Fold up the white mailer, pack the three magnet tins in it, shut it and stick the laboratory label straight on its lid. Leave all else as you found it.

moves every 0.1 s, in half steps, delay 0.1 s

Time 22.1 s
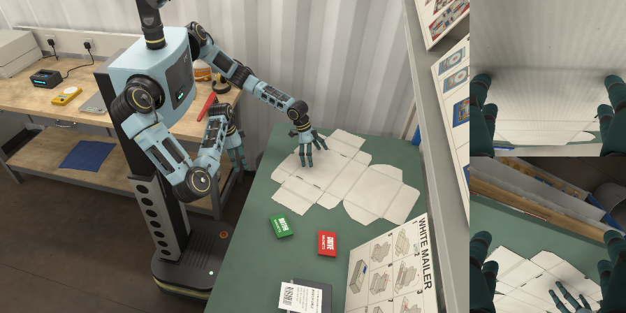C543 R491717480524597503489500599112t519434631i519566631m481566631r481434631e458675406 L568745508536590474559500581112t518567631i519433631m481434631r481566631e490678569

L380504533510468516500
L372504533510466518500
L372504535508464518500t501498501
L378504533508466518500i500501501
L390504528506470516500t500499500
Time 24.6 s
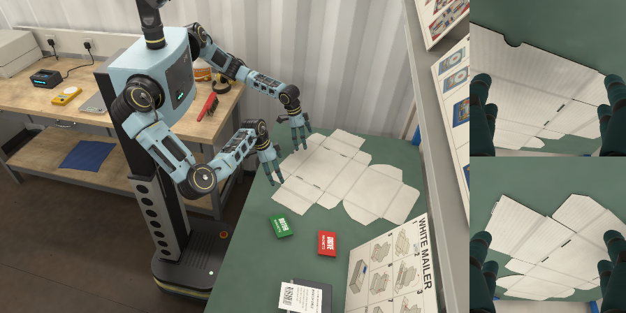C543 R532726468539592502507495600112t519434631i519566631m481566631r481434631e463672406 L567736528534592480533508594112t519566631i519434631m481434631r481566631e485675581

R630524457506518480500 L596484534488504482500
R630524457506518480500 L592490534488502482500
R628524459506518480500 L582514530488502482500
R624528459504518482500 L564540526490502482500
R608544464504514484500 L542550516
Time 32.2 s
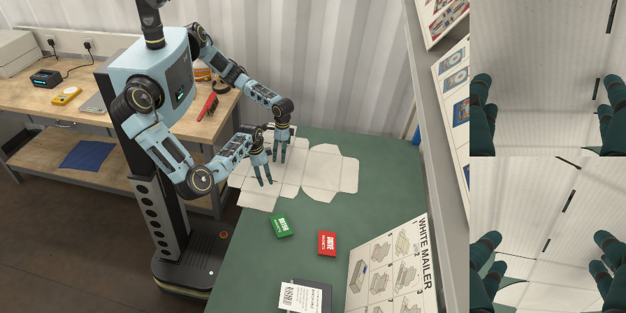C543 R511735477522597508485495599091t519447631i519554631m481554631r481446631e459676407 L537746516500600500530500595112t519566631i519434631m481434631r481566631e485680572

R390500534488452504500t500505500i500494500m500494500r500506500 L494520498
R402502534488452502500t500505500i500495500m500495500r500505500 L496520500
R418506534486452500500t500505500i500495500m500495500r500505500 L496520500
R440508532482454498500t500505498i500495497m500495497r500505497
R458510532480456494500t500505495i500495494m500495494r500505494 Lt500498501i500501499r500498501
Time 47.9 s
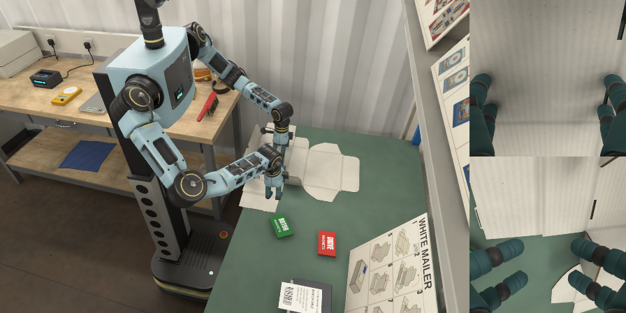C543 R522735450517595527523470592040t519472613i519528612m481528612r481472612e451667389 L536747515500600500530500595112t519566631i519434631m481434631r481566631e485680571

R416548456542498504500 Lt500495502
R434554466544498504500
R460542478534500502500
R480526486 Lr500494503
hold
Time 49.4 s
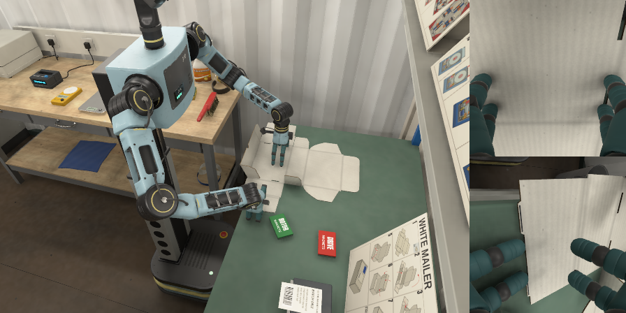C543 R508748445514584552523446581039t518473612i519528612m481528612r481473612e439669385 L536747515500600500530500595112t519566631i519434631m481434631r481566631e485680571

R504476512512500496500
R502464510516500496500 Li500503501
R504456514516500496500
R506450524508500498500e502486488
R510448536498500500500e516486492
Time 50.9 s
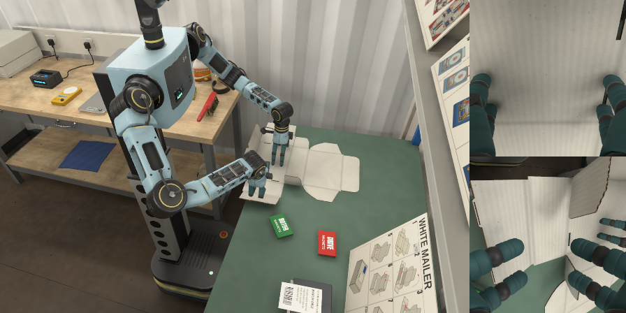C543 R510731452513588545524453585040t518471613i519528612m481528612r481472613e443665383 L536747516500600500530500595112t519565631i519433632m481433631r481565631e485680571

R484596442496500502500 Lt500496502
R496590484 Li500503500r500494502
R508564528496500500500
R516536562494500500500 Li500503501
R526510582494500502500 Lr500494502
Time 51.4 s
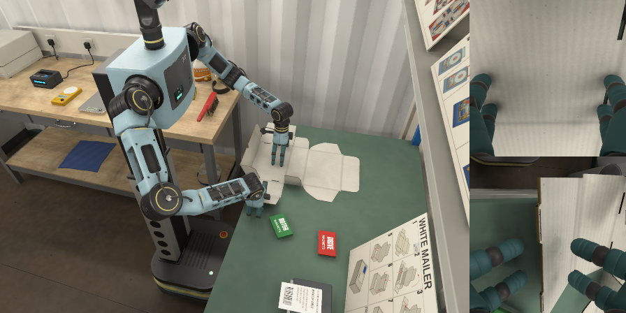C543 R509747448512589543524455586041t518471613i519528612m481528612r481471613e443669386 L536747515500600500530500595112t519566631i519434631m481434631r481566631e485680571

R532492588494500502500 Lm500504502
R528466574e546504534
R522442558496500500500
R516426550t500501499 Li500503502
R516424552r500501499
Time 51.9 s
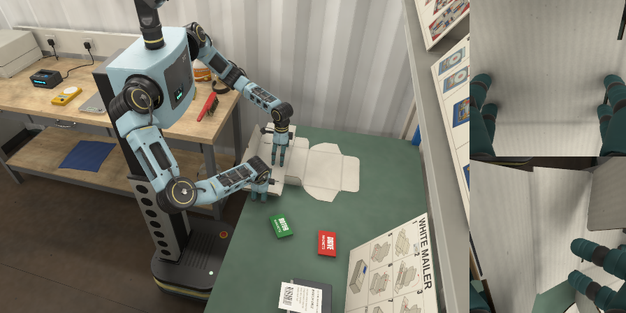C543 R514739463511591540525458587040t519471613i519528612m481528612r481471613e451670392 L536747515500600500530500595112t519566631i519434631m481434631r481566631e485680571

R516430560
R518438570
R520448576
R522460584
R524474586 Lm500504501
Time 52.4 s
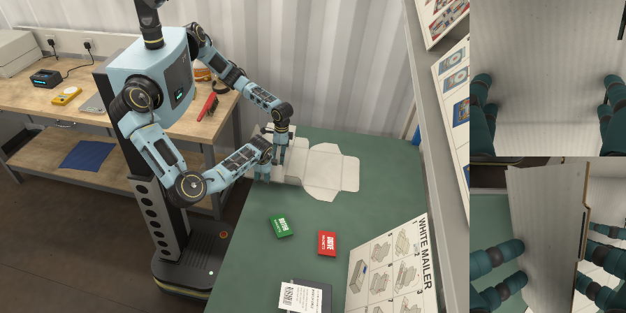C543 R518727476511591540524458588040t518472612i519528612m481528612r481473612e459670398 L536747515500600500530500595112t519566631i519434631m481434631r481566631e485680571

R520488580
R506500526
R490510466t500499501 Li500503501
R478528414 Lt500495501
R474536394500500498500r500498501
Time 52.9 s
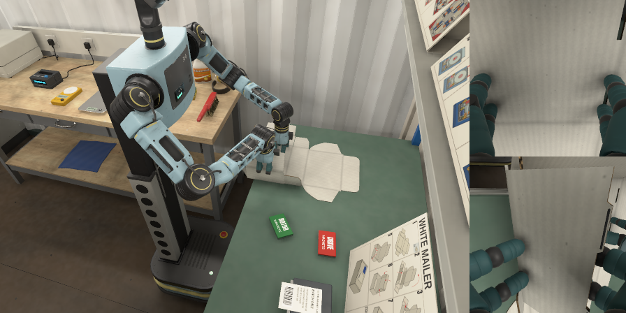C543 R517728475511591540524458588040t518472612i519528612m481528612r481473612e460670400 L536747515500600500530500595112t519566631i519434631m481434631r481566631e485680571

R474504402490500494500r500498501 Lr500495502
R480456424480502488500m500501501r500498502
R490418462468502484500r500499501 Lr500495503
R500402498462504482500t500493506i500509507m500509507r500492507
R516410544458504484500t500492506m500508506r500492506
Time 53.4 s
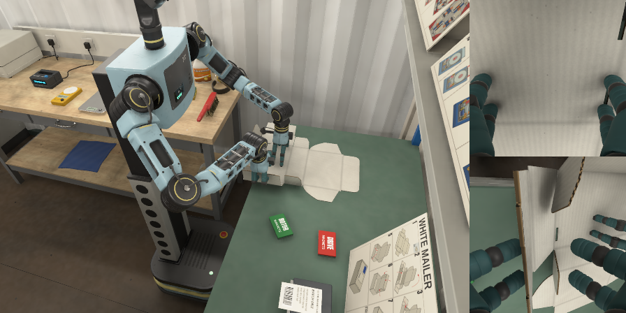C543 R514721464519594528522469592043t519470614i519529613m481530614r481470614e455666391 L536747515500600500530500595112t519566631i519434631m481434631r481566631e485680571

R528426574458506490500t500493505 Lt500495502
R526452570466506494500i500503502 Lm500503501r500494502
hold
hold
Lm500503502
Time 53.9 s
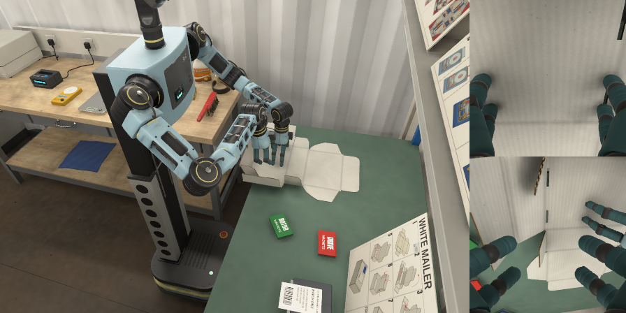C543 R518711473523597508524487596057t519463619i519537619m481536619r481463619e468664403 L536747515501600500530500595112t519565631i519434631m481434631r481566632e485680571

Lt500496502r500495501
hold
Lt500496502
Lt500496502
hold
R502500502
Lt500496501
hold
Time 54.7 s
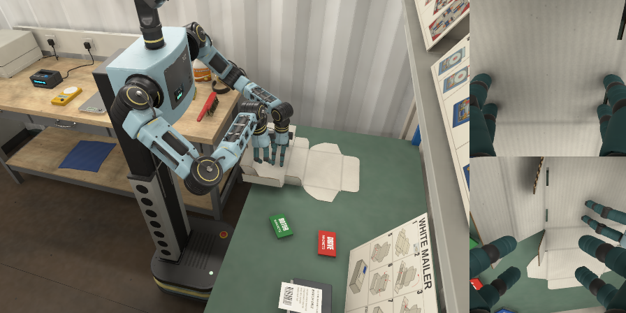C543 R518711474523597507524487596057t519463619i519537619m481536619r481463619e469664403 L536747515500600500530500595112t519566632i519434631m481434631r481566631e485680571

hold
Lt500497501m500504501
hold
Li500504501
R504506508498500502500t500496506i500504506m500504506r500496506 L494496504500500500500t500496501i500506502m500506502r500494502
R510514522496500506500 L492454510500498500500t500492503i500512504m500512504r500487504
R516520538492500508500t500494510i500506511m500507511r500494511 L486416522498496502500t500484504i500524505m500525505r500475505
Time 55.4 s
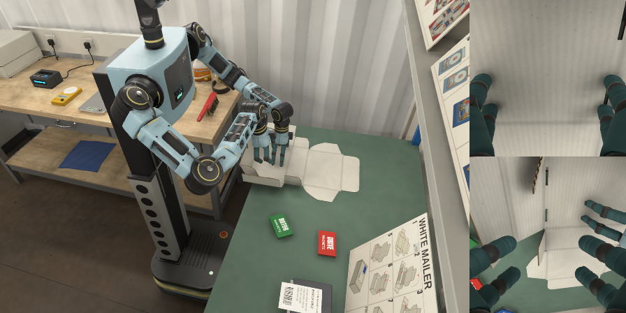C543 R519711474523597507524487596061t519461622i519539621m481538621r481461622e469664405 L536746515500600500530500595112t518565631i519435631m481435631r481565631e485680572

R518522546490502510500t500498507 L478388536492496502500t500476504i500538504m500538504r500462503
R516524550488502510500t500494506i500506506m500506506r500494506 L464394554484496504500t500473502i500542499m500541499r500459499e470472578
R516526548488502510500 L448412574474498508500t500509496i500486495m500486495r500515495
R516534546490502510500t500493501i500507501m500506501r500494501 L434432592464498510500t500515496i500478496m500478496r500521496
R516542544494502512500 L426444602458500512500t500517496i500471496m500472496r500529496
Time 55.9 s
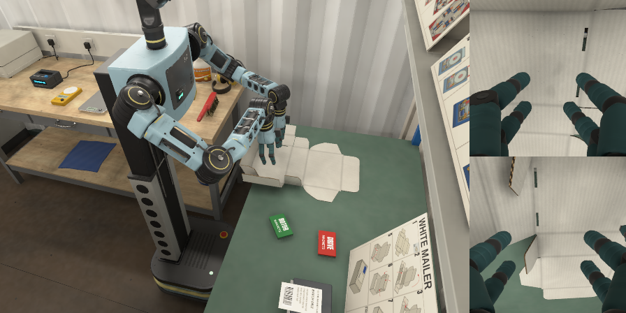C543 R524717484515599499526497597079t519452631i519547631m481547631r481453631e476664419 L529727527497599488527513596078t519551633i519457635m481457635r481543634e478673589

R512554540498500512500t500494500i500507500m500507500r500493500 L418456604454500514500t500504498i500491497m500491497r500507497e401402628
R510564538500500514500 L410464596454502514500t500491501i500513500m500513500r500486500e396392612
R508574532504500514500t500494500i500506500m500507500r500493500 L402476582452502514500t500497499i500501499m500501499r500499499e390404584
R510580530504500516500 L396488566452502512500t500498499i500500499m500499499r500502499e378436551
R512592522504500512500i500504500 L398504554452502512500t500496499i500505499m500505499r500494499
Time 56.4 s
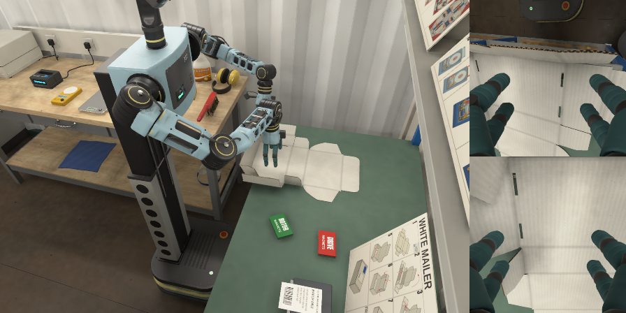C543 R526728491505600498527501596093t519445631i519555631m481555631r481445631e477665432 L514721543489591460524541588081t519551632i519453633m481453633r481546632e456656610

R516608512504500508500t500498500i500502500 L406524546452500512500t500499500i500498499m500498499r500502499
R516604504 L434552534456500512500t500492500i500510500m500510500r500489500
R512578498502500500500 L476580518462500510500t500501499i500496499m500496499r500505499
R504550498 L504580504474500508500t500502499
R502532496 L512556498t500504500
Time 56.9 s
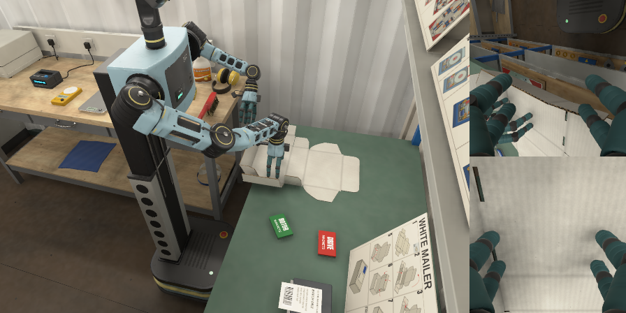C543 R529747493500600500527500596099t519442631i519557631m481557631r481442631e475666445 L501731550481572433520569569079t519548631i519453631m481453631r481546631e444661607

R500526496 L508528498r500504500
Rt500501500r500501500
Rt500502500 L504504500500500500500
Rm500501500r500502500
Ri500501500
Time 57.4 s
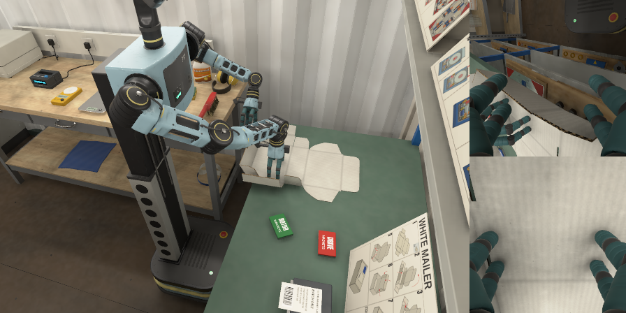C543 R529747494500600500526500596099t519441630i519557631m481556631r481441630e475666447 L501734550481571432519571568083t519550631i519450631m481450631r481550631e446663606

Rt500503501m500502500
Ri500502500r500503501
Rt500504501
hold
Rt500504502r500504502 L508502498
Rt500505502m500502500 L510504500
Rm500503500r500504502
hold
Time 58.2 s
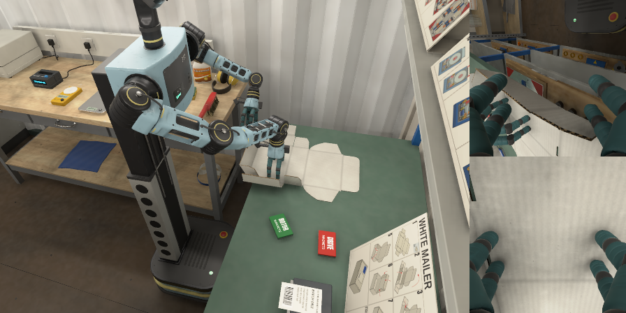C543 R529747494500600500526500596099t519441631i519557631m481557631r481442631e475666447 L502735550481571432519571568083t519550631i519450631m481450631r481550631e447664606

Ri500502501r500504502
Rt500505502r500505502
hold
Rt500505501i500502500r500505501
Rt500504501i500498501m500497501r500504501 L518502496
Rt500507501i500491502m500490502r500510502 L554504486
Rt500511501i500483502m500482502r500517502 L592504474
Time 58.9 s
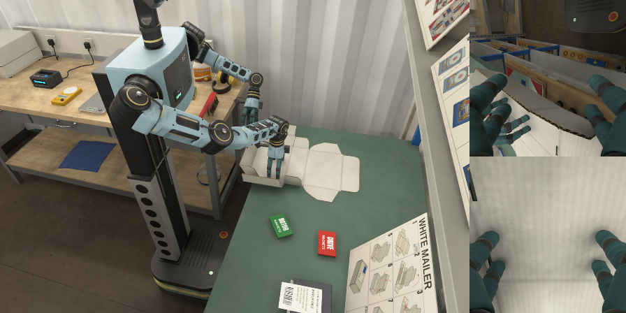C543 R529747493500600500526500596099t519442631i519557631m481558631r481442631e475666447 L503735550481571432519571568083t519550631i519450631m481450631r481550631e448665605

Rt500511502m500483502 L610498460
Rt500510502i500486502m500486502r500515502 L610490446
R498526492t500506502i500491502m500491502r500510502 L592484430
Rt500504501i500495501m500495501r500506501 L572482416
Rt500503501i500497501m500497501r500504501 L546484408
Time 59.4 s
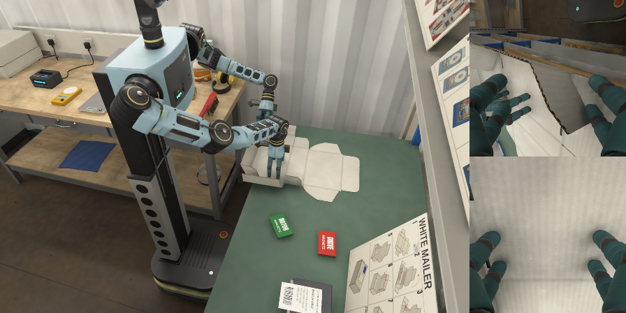C543 R529747494501600500526500597095t519444631i519555631m481554632r481444631e475666447 L522734541480570432519571568083t519550631i519450631m481450631r481551631e464672597

Rt500502501i500498501m500499501r500503501 L518490406r500499500
Ri500499501r500502501 L486498406
Rt500501500m500500501 L466504416r500498500
Ri500500501r500501500 L466506440r500499500
Ri500501500m500501500 L486504474
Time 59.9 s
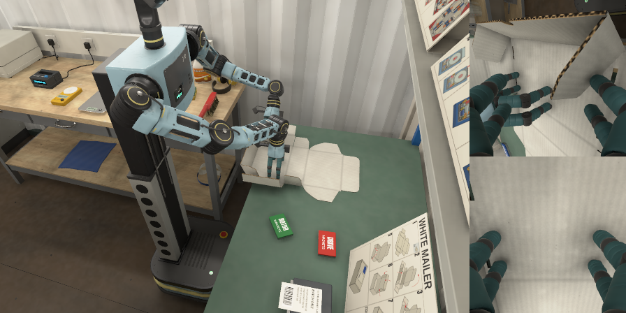C543 R529746494501600500526500597095t519444631i519555632m481555632r481445631e475666447 L521733522481571432520570568084t518551631i519450631m481450631r481550631e465676592

Rt500500501r500500501 L522500522
Rr500499501 L552500562500500500500t500497500i500502500m500502500r500499500
L570500592506500498500t500491501i500514501m500514501r500486501
Rt500499500r500499500 L580504596512500494500t500483500i500527499m500527499r500473499
L596508580518500486500t500474497i500539493m500539493r500460493
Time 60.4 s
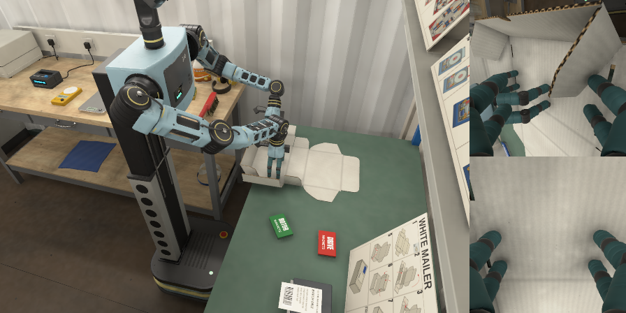C543 R529746494500600500526500597095t519444632i519555631m481555632r481444632e475666447 L528733531481572433520570569073t518545632i519456631m481456632r481544632e470674592

L610514556522498482500t500502498i500496497m500496497r500504497
L616518531522498478500t500505491i500489491m500489491r500511491
Rm500502500 L612524516518498480500t500500484i500491485m500491485r500509485
L600528506514498482500t500495496i500500499m500500499r500500499
L586532502510498486500t500503500i500495499m500495499r500505499
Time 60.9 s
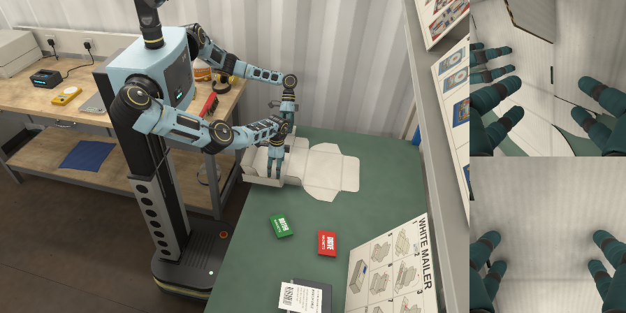C543 R529746494500600500526500597095t519444631i519555631m481555632r481444631e475666447 L550737541491581442528558576048t518532619i519468620m481468620r481532620e483673585

L574536498t500497494i500502494m500502494r500498494
L566540496504498492500t500499493i500500493m500500493r500500493
L558548492t499497494i500503494m500503494r500497494
L546550488504500494500t499497496i500504494m500504494r500496494
L528538482t500495498i500506498m500506498r500495498
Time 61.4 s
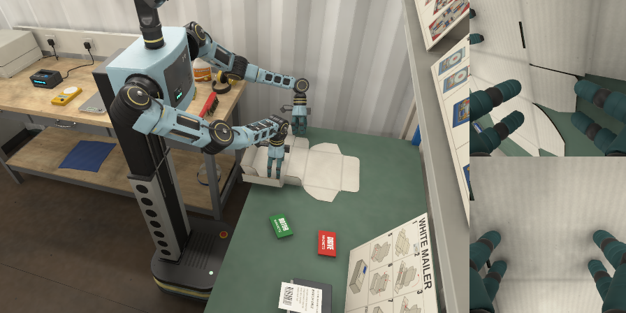C543 R529747494500600500526500597095t519444631i519555631m481555632r481444631e475666447 L563745540495582443530556578046t519531615i519469616m481469616r481531616e495672573

L514522480504500498500t500498499i500501499m500501499r500499499
L502510478t500496498i500505498m500505498r500495498
L498502480500500500500t500494497i500512495m500512495r500488495
L498490482492500502500t500492496i500515493m500515493r500485493
L498480484486502504500t500501501i500497500m500497500r500503500
